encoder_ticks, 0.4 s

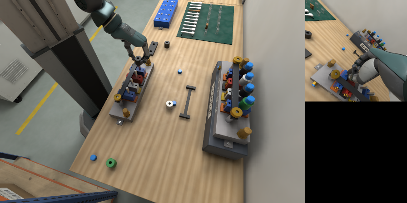R joints -26 66 141 -64 -1, 334 148 128, 0 -1 -100, 89 45 0, 20, tips 15 28 124, 21 63 125, 4 63 126. Torso joints 884. Base. Camera 679 -115 524, -37 34 -86, 73 68 -5
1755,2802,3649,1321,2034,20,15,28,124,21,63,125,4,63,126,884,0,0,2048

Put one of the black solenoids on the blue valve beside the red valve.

1755,2815,3643,1314,2034,5,14,41,120,20,56,123,4,56,123,884,0,0,2048
